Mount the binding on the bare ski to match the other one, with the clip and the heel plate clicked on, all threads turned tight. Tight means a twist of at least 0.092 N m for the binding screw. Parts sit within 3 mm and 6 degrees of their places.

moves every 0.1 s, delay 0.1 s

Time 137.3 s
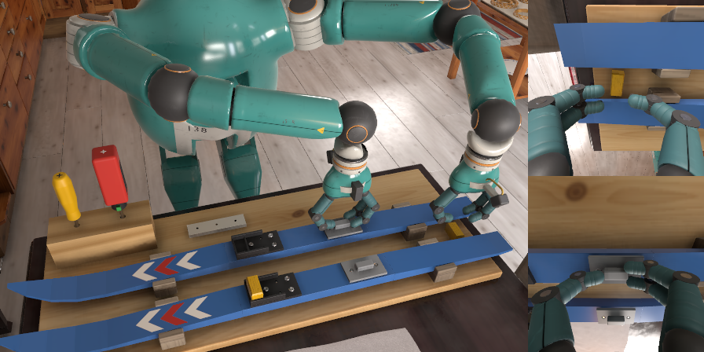C541 R538670407500600496595501530026t500476629i512518631m488521631e464605420 L595672412499600501402499479029t500524630i512478631m488477631e600603485

R500498500
Rt500501500
Rt500502500i500498500
Rm500497499
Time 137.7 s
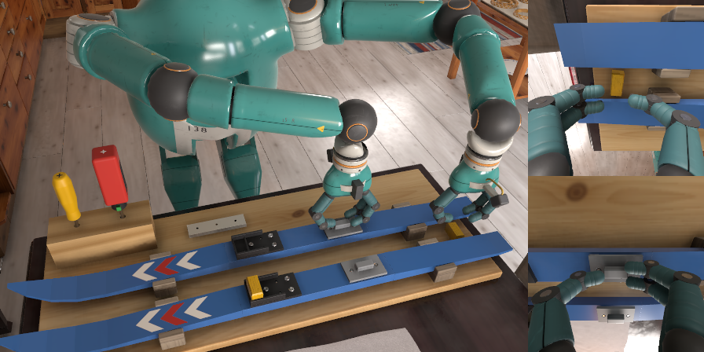C541 R538669407501600496595500530025t500477630i512518630m488520631e464604420 L595673412499600501402499479029t500524630i512478631m488477631e600602485

Rt500501500i500499500m500498500
Rm500499500
Rt500499500i500501500m500501500
Rt500497500i500503500m500503500
Rt500496500i500504500m500504500
Rt500495500i500505500m500505500
Ri500507500m500505500
hold
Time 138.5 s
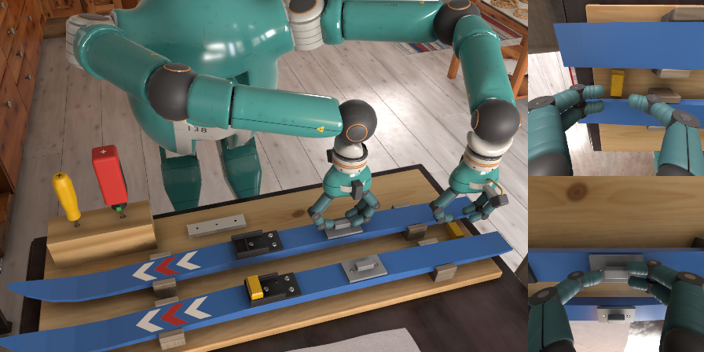C541 R537669407501600496595501530033t500473630i512522630m488524631e464604420 L595673412499600501402499479029t500524630i512478631m488477631e600603485

Rm500502499
hold
hold
Rt500501500
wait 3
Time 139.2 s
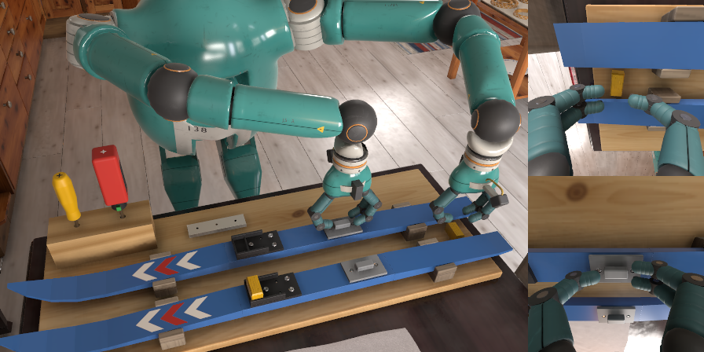C541 R538669407501600496595501530039t500471630i512527630m488527630e464604420 L595673412499600501402499479029t500524630i512478631m488477631e600603485

R500492500 L500508498499502501500
R500482499 L500515496499504501500
R497470498 L500518497
R491463495 L500516498
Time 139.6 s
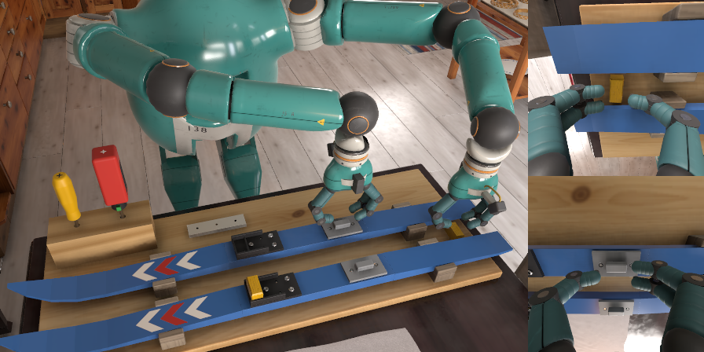C541 R537664407501600496595501530039t500472630i512527630m488527630e464602420 L595677411498600500402498482029t500524630i512478631m488477631e600604484

R477468488 L500512500
R462479481e463482477 L500508500t500496500i500504500m500504500
R454486477 Lt500495500i500505500m500505500
R453488476 L500501500i500505500m500505500
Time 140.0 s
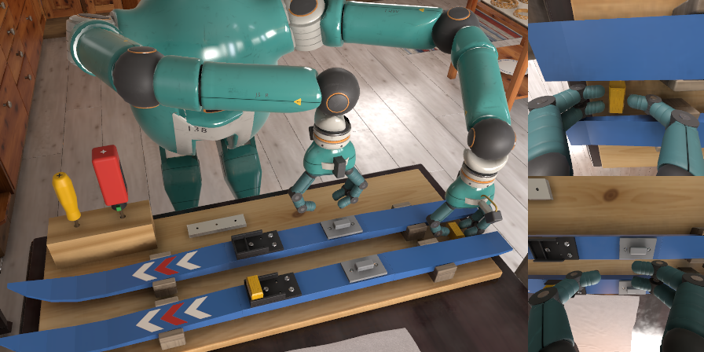C541 R525652401501600496595500530039t500472630i512527630m488527630e453594414 L595682411498600500402498482025t500522630i512480631m488479631e600606484

R454489478 Lt500497500i500505500m500505500
R453490478 Lt500497500i500505500m500505500
R453491478e457492490 Lt500497500i500505500m500505500
R452492479e457491493 Lt500501500i500501500m500501500
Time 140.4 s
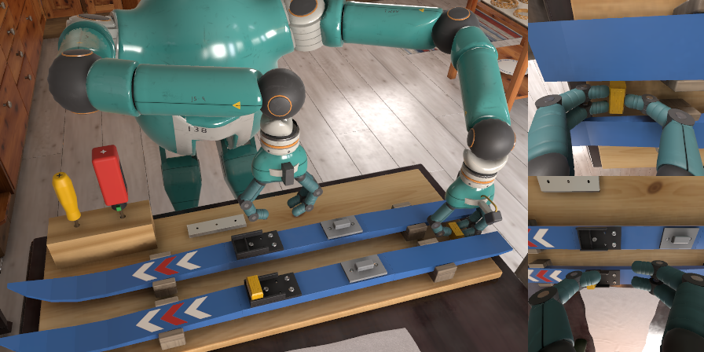C541 R506647392501600496595500530039t500472630i512527630m488527630e432591406 L595682411498600500402498482017t500519630i512484631m488484631e600607484

R451493480 Lt500499498i500501499m500501499
R451495481 L500501500t500496497i500502498m500503498
R451494481 Lt500495497i500503498m500503498
R451495481
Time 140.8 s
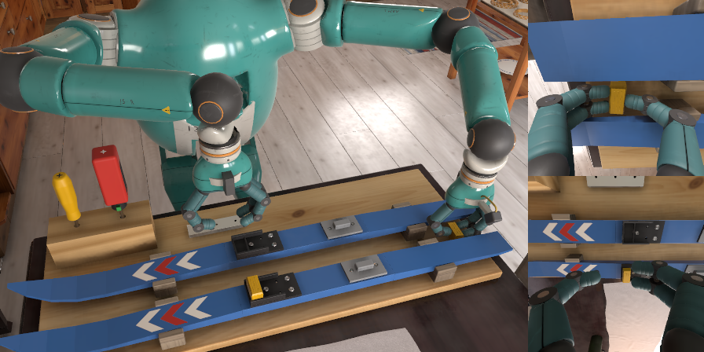C541 R484644383501600496595500530039t500472630i512527630m488527630e412589404 L595682411498600500402498482016t500519629i512485631m488485631e600606484

R451495482e461497505 Lt500495498i500505498m500504498
R450495482e461496508
R453495482500500501500e464499509
R456497484e470502508
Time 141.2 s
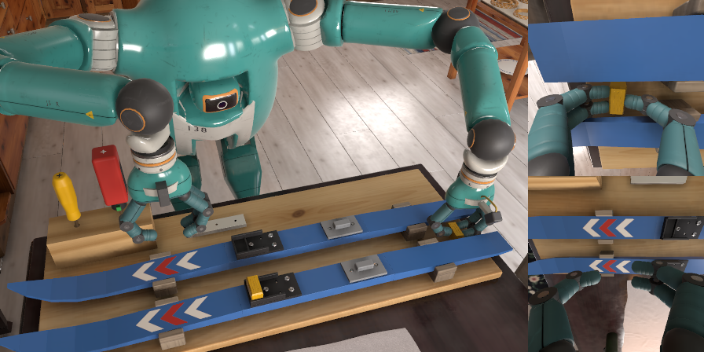C541 R459642375501600496595500530039t500472630i512527630m488527630e393588406 L595682411498600500402498482015t500518629i512486630m488486630e600606483

R465496487e476499508
R475498491
R487499495
R496500498
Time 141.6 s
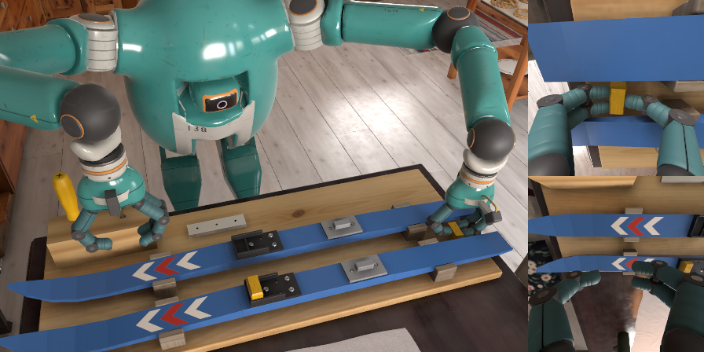C541 R446640370500600496595501530039t500472630i512527630m488527630e382588409 L595682411498600500402498482015t500518629i512486630m488486630e600606483

hold
hold
hold
hold
L501499499499495501500
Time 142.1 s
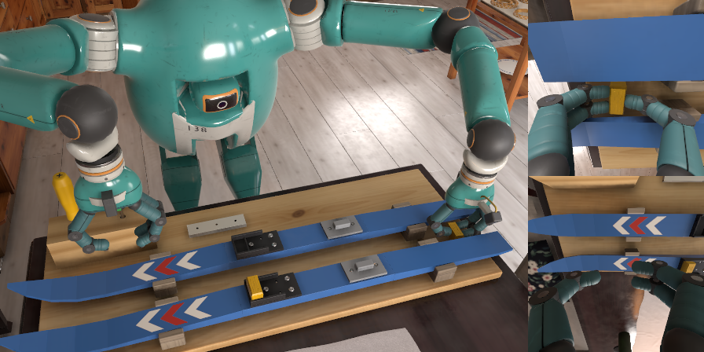C541 R445640370500600496595501530039t500472630i512527630m488527630e382588410 L595682411498600500402498482015t500518629i512486630m488486630e600606483

L501498497499490502500
L500494498499492501500
L499488500
L500483500
